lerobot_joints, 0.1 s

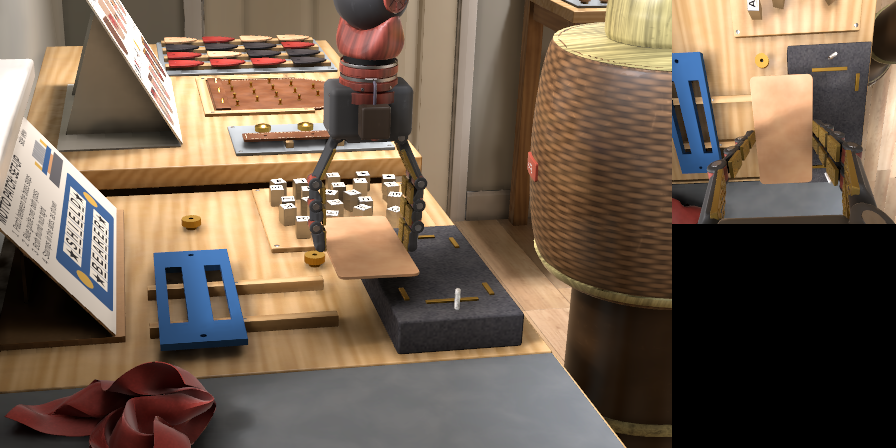R joints -40 28 31 91 0 30 -59, 464 362 82, 0 0 -100, -99 -15 0, 89. Torso joints 261. Camera 527 1555 555, -2 -93 -36, -100 2 1
{"j1.pos": -39.9, "j2.pos": 27.9, "j3.pos": 31.2, "j4.pos": 91.1, "j5.pos": -0.4, "j6.pos": 29.6, "j7.pos": -58.7, "grip.pos": 68, "t1.pos": 260.5}

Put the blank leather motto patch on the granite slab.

{"j1.pos": -42.1, "j2.pos": 23.4, "j3.pos": 33.7, "j4.pos": 96.9, "j5.pos": 0.0, "j6.pos": 26.1, "j7.pos": -56.8, "grip.pos": 62, "t1.pos": 260.5}
